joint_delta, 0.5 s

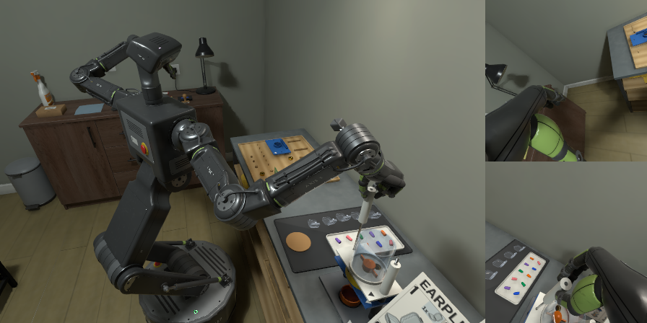R joints 105 112 -64 77 89 -89 -4, 224 -704 358, 12 14 -98, 87 -49 4, 12, tips 15 31 124, 24 59 126, 6 59 125, -10 43 56, -22 42 51. L joints 62 114 -34 111 108 -76 7, 312 483 385, 0 0 -100, -100 0 0, 96, tips 15 12 123, 21 -106 124, 4 -106 125, -13 -107 122, -28 -104 102. Torso joints 391. Base. Camera -376 -891 815, 56 62 -55, 73 -68 -3

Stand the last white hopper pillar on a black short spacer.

R518553389544526589490488t501516495i498490496m500492496r500500500l500500500 L500500500499500500500500 B500500500
